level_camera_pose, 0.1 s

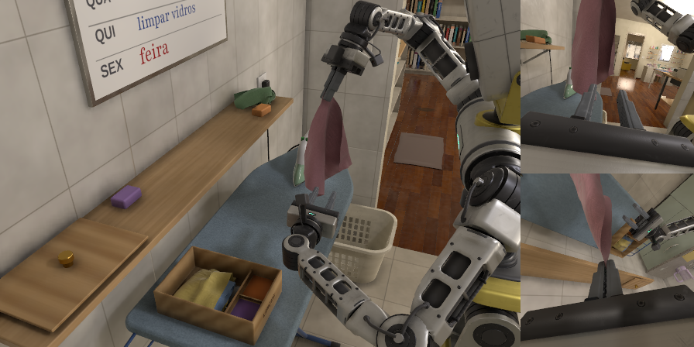R 159 368 1022, -44 85 -30, 48 -6 -87, 2. L 148 581 896, 39 -10 91, 92 7 -39, 34. Base. Camera 1653, -1 50 87, 100 2 0
R540592505456585470548494413002 L537645474539490591592507461034 B500500500

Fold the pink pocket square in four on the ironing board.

R540592505456585470548494413003 L541646476539487591592507461034
